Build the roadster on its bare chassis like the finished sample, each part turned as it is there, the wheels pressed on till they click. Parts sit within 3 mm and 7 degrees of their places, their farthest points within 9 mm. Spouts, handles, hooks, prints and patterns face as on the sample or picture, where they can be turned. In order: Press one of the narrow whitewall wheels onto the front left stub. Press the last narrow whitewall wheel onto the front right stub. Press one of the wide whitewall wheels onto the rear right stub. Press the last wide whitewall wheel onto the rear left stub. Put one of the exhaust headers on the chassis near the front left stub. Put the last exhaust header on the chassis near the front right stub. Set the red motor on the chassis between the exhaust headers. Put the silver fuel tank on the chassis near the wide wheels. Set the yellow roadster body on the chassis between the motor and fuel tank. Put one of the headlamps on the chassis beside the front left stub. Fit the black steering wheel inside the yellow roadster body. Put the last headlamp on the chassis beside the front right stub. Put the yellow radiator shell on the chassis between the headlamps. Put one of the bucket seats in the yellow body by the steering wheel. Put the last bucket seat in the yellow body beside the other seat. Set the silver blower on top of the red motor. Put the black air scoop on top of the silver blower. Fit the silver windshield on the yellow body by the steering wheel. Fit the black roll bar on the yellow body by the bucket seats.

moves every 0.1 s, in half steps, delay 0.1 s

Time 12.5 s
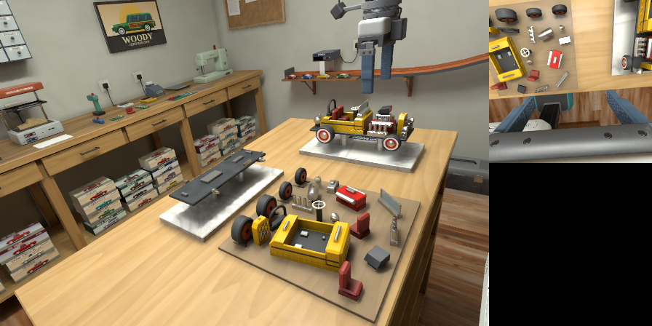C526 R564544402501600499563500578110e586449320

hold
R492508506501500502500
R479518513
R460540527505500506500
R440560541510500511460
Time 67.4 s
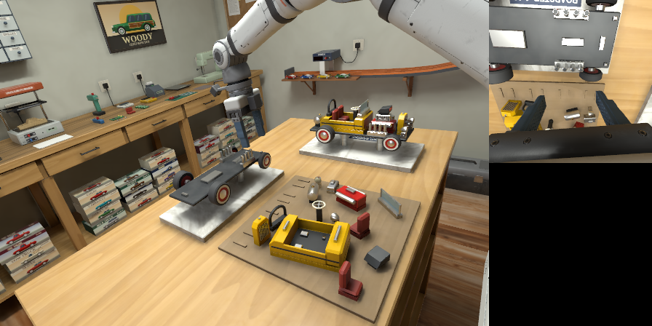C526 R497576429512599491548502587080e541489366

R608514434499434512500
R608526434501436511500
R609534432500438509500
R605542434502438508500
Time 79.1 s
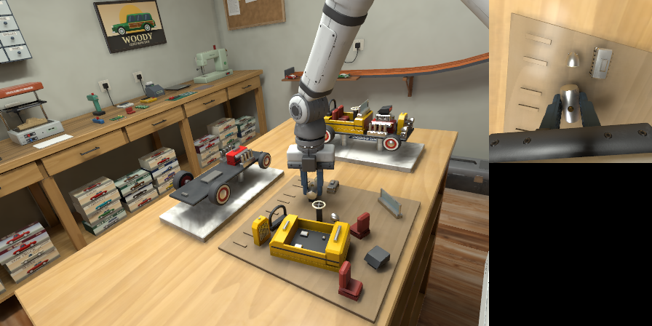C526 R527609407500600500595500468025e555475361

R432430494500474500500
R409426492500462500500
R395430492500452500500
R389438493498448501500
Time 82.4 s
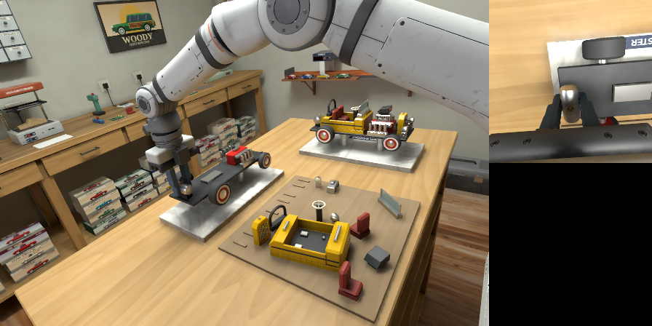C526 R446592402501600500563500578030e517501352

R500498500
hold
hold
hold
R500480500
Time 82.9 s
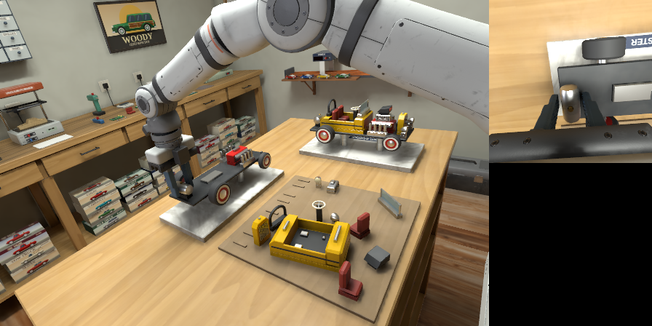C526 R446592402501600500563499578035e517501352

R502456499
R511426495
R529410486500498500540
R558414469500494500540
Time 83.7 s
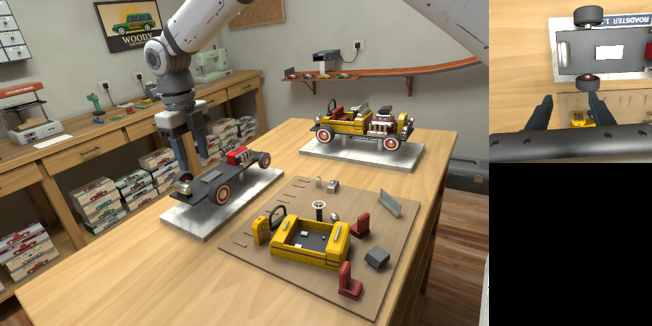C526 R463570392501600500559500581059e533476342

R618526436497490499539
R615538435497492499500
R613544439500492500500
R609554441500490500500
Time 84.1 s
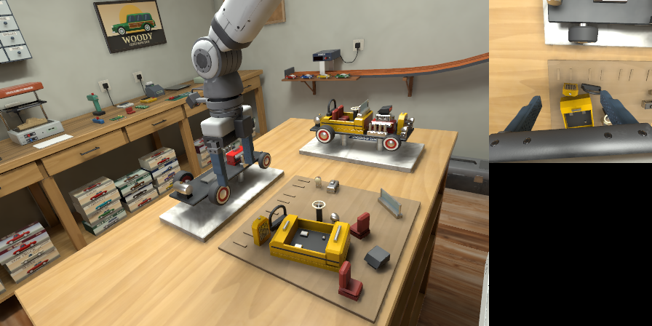C526 R487575379500600499553501585095e548463334

R605562442499490498500
R596572450499492498500
R581576457
R554566470
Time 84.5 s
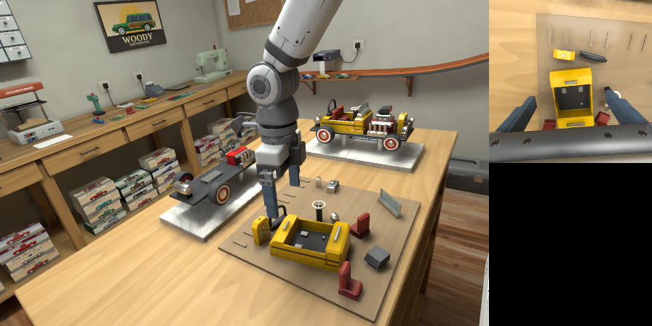C526 R509587367500600499548501588107e555458330

R528548484
R509526496
hold
R500500500500498500500
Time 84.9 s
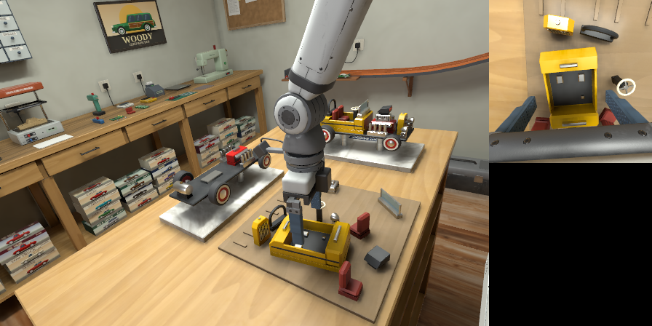C526 R516598363500600499547501588107e553460332

hold
hold
R501516502
R501536502
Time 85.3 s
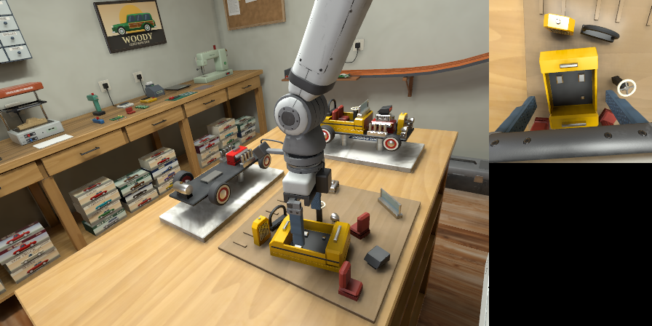C526 R516598363500600499546501589107e553460332

R501550502
R500552500
R500542500
R500528500
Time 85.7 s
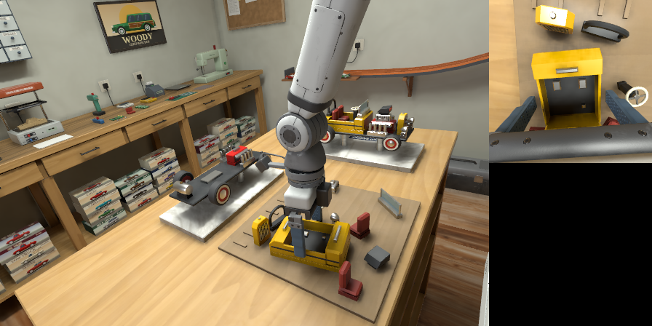C526 R516607363501600499546501589107e547464338

R500512500
hold
hold
R500500500502500499460
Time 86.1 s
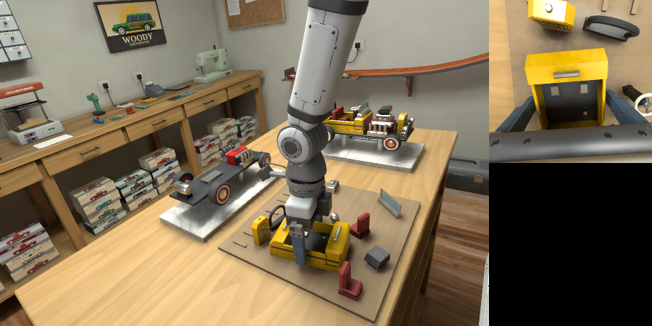C526 R516611363500600499546501589107e545467340

R500500500502500499460
R500500500500500500460
hold
R500500500500500500460
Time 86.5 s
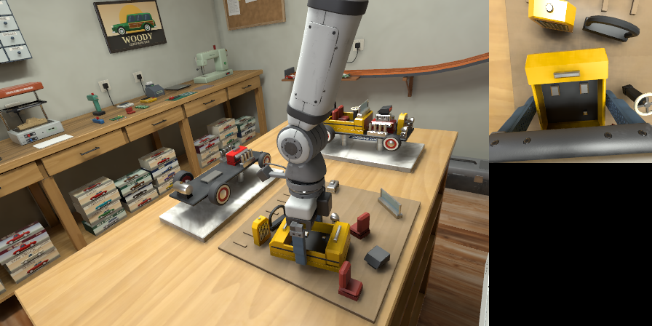C526 R516611363501600500546500589097e545467339

R502498499500498500490
R502500499500500500490
R500500500500500500490
hold
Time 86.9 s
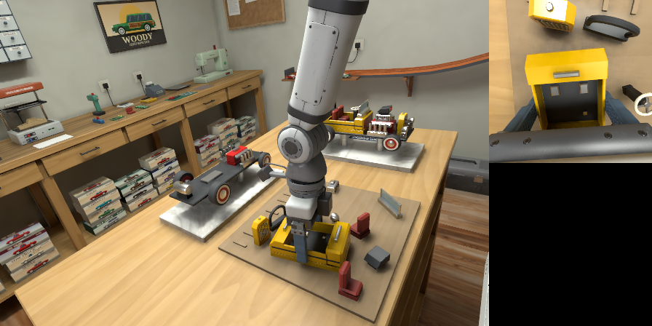C526 R517611363501600499546500589092e545467340

hold
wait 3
R500480500
R500460500
R500438500
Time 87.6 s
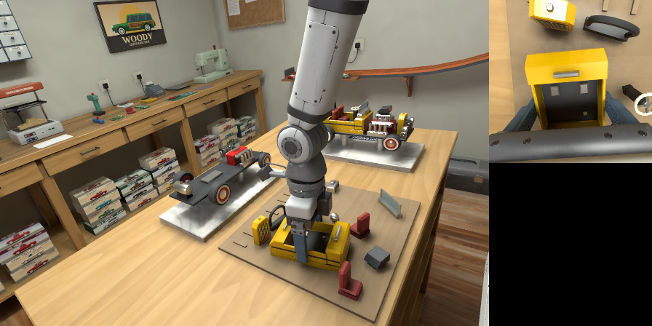C526 R516610363501600499546500589092e545466339

R499422503
R485404514500494500500
R470392529500484500500
R451398549500468500500
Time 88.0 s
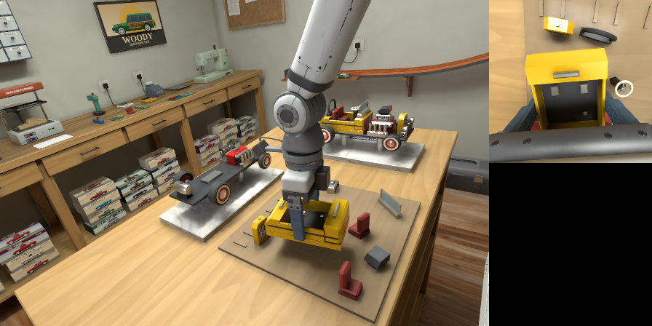C526 R515595364501600499545500589092e555458331

R435414566500452500500
R422434580500442500500
R415448585500436500500
R413464589500434500500
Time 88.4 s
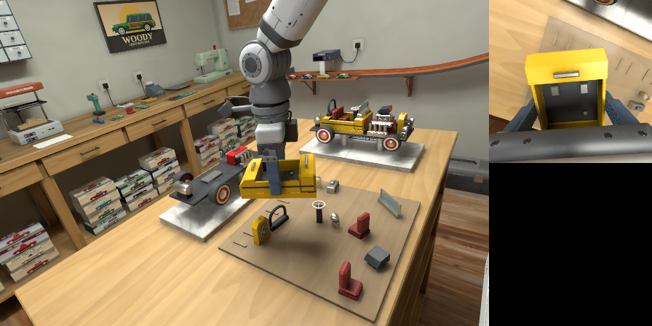C526 R501575379501600499509501600092e554460333

R410476592501434502500
R408490593501434502500
R408500593501434502500
R408516593501432502500
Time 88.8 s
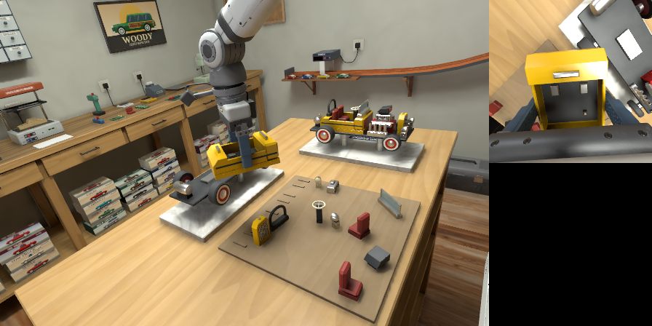C526 R484571396502600499468502595092e545468342

R411530590501432502500
R423552579504444503500
R438566565504460503500
R462562539501480502500
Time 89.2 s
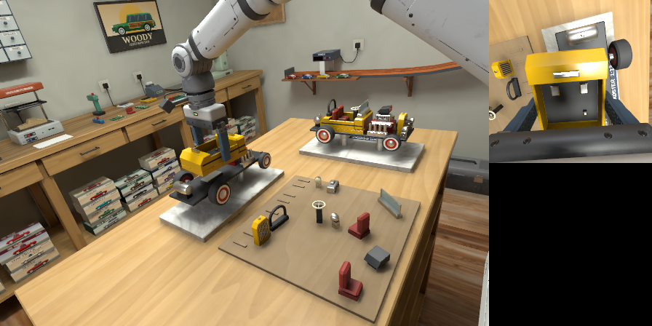C526 R466577414502600499429502570092e531488356

R482546518
R496524504501500502500
hold
hold
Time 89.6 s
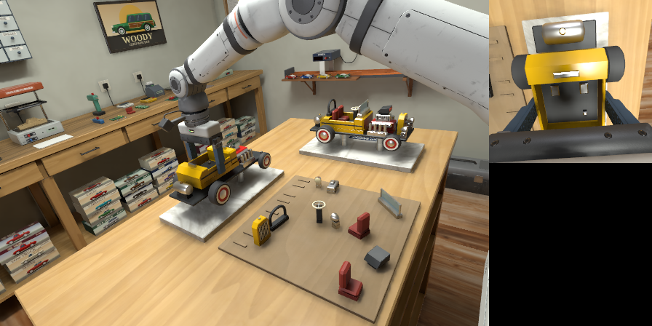C526 R461588420501600499423501563092e526499361

hold
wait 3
R502496499
hold
hold
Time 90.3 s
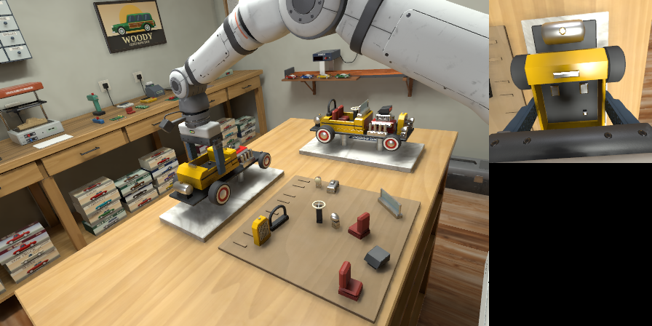C526 R461588420501600499423501563092e526499361

R500496500
hold
R500500500
R502510499
R502516499
R502516499
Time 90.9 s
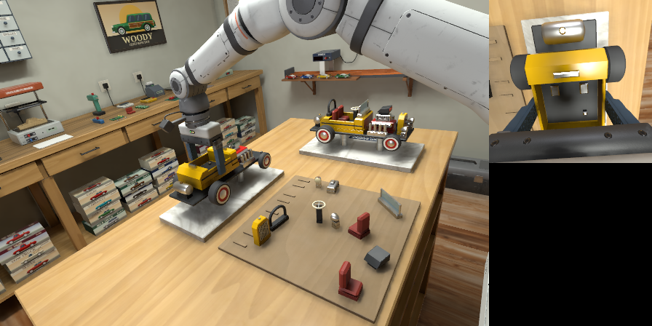C526 R461589420501600499423501563092e526499361

R500514500
R502514499
R500516500
hold
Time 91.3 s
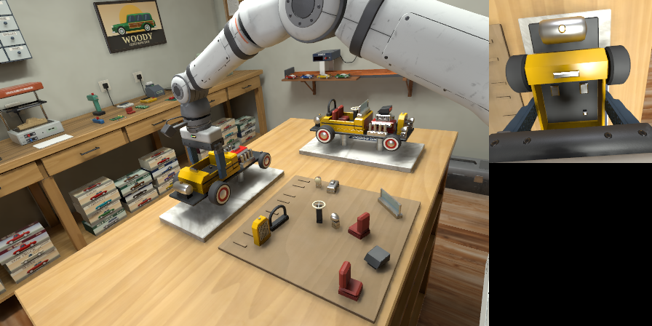C526 R461591420501600500423501563092e525500361

hold
hold
R500502500
R500498500500500500510
R500498500500500500508
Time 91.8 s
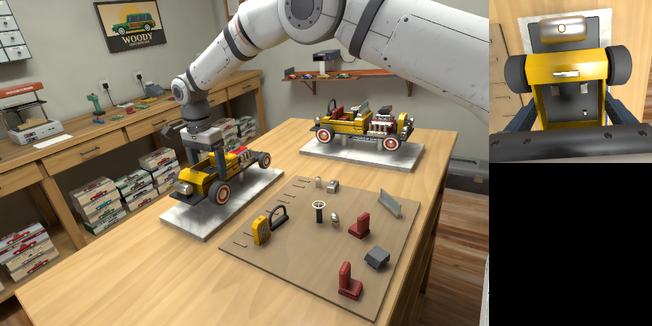C526 R461592420501600500423501563092e525501361

hold
hold
hold
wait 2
R502482499
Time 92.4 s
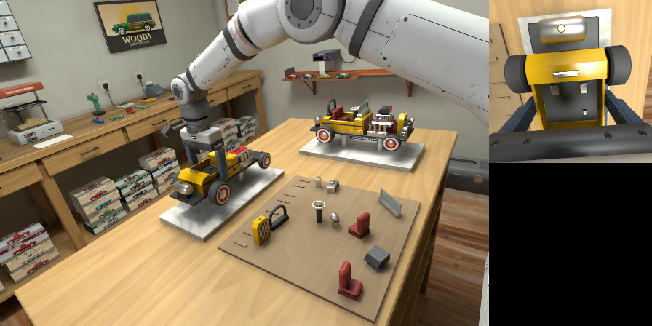C526 R461592420501600500423501563100e525501361

R502462499
R500444500
R502434499
R516428501499506498500
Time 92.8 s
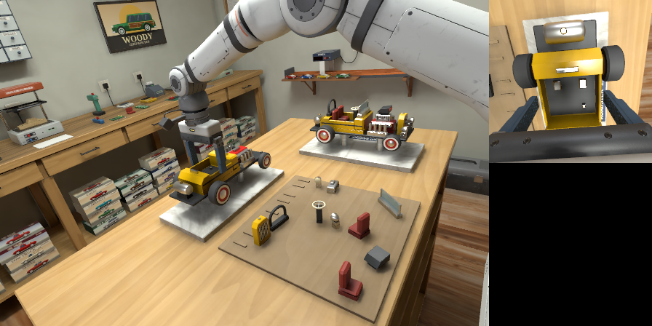C526 R461585420501600500423501563100e526498360

R538430501499514498460
R575450502498536496460
R604474502496558493460
R621500504497570490460
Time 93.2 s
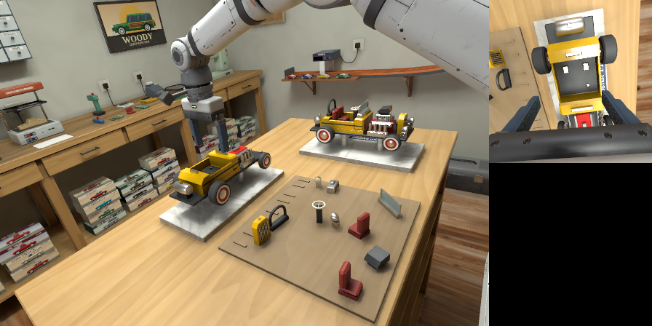C526 R469572420502600499431502572090e532489358

R623518503499570489460
R623532503499568489460
R620538502501564488467
R616548504501562488500
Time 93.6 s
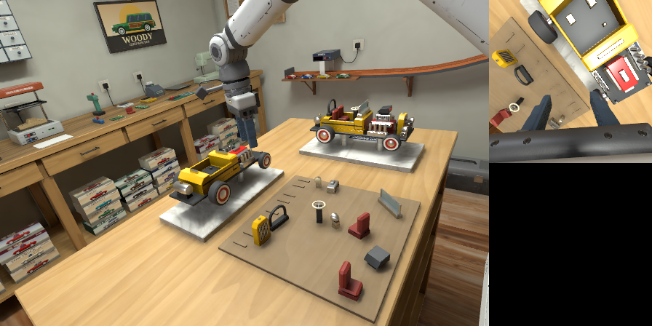C526 R494575420508600496475506597054e544478357

R614554503503562487500
R610560505504562489500
R605566503504560489500
R593572502504550489500
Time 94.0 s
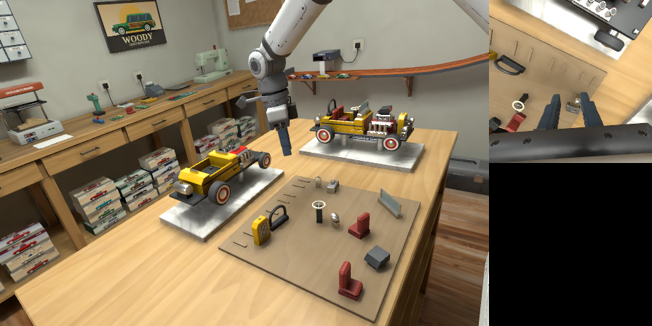C526 R521587421513599493525504597030e554476362

R575574502503536492500
R547562501503520496500
R524546499
R507522501
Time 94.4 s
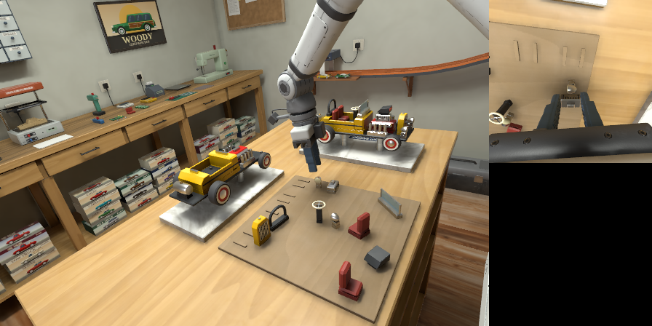C526 R534600421515598491546501589030e556479366

hold
R500500500
hold
hold
hold
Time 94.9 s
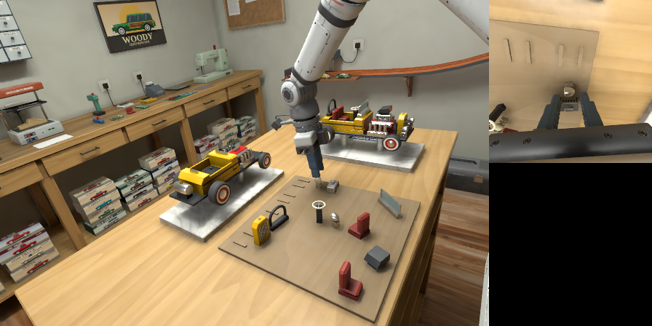C526 R535603421516598491546501589030e556480367

hold
R498500501
hold
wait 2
R502516499499502498500
